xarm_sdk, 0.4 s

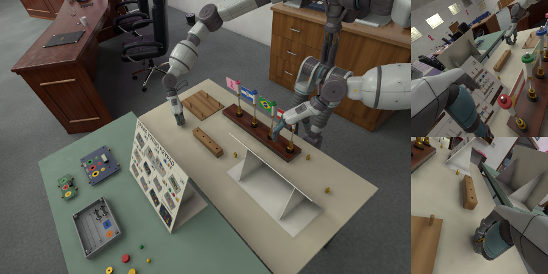R 714 -410 26, 0 0 -100, 50 87 0, 3, tips 22 45 153, 33 67 154, 9 70 154. L 502 221 239, 1 -1 -100, -86 51 -1, 119, tips 22 13 152, 33 -125 155, 9 -130 154. Base. Camera 1125 620 1017, -32 -60 -73, -79 60 -14
right.set_servo_cartesian([713.9, -410.0, 25.8, -179.8, 0.1, 150.0])
right.set_gripper_position(23)
right.move_thumb(21.5, 44.7, 152.7)
right.move_index(33.3, 67.0, 153.9)
right.move_middle(8.9, 69.7, 154.1)
left.set_servo_cartesian([502.4, 221.0, 238.7, -179.5, -0.1, -120.4])
left.set_gripper_position(850)
left.move_thumb(21.8, 13.1, 152.0)
left.move_index(33.0, -124.6, 155.3)
left.move_middle(9.1, -130.0, 154.3)
base.move(0.0, 0.0, 0.0)

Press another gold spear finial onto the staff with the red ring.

right.set_servo_cartesian([694.1, -385.2, 64.2, -179.8, 0.2, 151.0])
right.set_gripper_position(0)
right.move_thumb(21.8, 54.6, 149.7)
right.move_index(32.3, 62.7, 152.3)
right.move_middle(8.4, 64.0, 151.5)
left.set_servo_cartesian([473.8, 238.5, 199.8, -179.5, -0.1, -116.1])
left.set_gripper_position(649)
left.move_thumb(21.6, -6.3, 153.2)
left.move_index(33.6, -115.7, 154.1)
left.move_middle(9.0, -115.6, 154.3)
base.move(0.0, -0.1, 0.0)
